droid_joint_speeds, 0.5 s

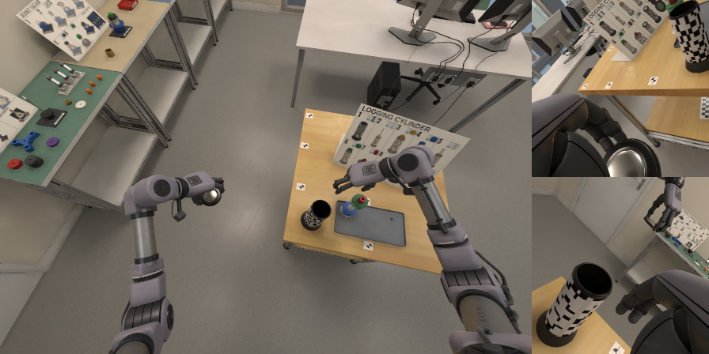R joints 4 42 104 79 -90 -65, 416 -363 1109, 0 2 -100, 19 98 2, 81, tips 15 2 124, 25 97 126, 5 97 125, -11 40 66, -27 38 59. L joints 16 10 90 -138 87 121, 492 133 1107, 0 0 -100, -45 89 0, 67, tips 15 -6 125, 24 -87 126, 5 -88 125, -12 -43 56, -28 -40 51. Torso joints 712. Base. Head -11 66. Camera 219 -12 1802, 40 -8 -91, -20 -98 0

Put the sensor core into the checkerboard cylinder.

[-0.05, 0.30, -0.36, 0.40, -0.13, -0.71, 0.56, 0.000, 0.029, -0.001, -0.003, -0.035, 0.000, 0.000, -0.034, -0.001, 0.000, 0.000, 0.000, 0.000, 0.000, 0.000, 0.00, 0.00, 0.00, 0.00, 0.00, 0.00, 0.45, 0.000, 0.000, 0.000, 0.000, 0.000, 0.000, 0.000, 0.000, 0.000, 0.000, 0.000, 0.000, 0.000, 0.000, 0.000, 0.000, 0.000, 0.000, 0.000, 0.00, 0.00]
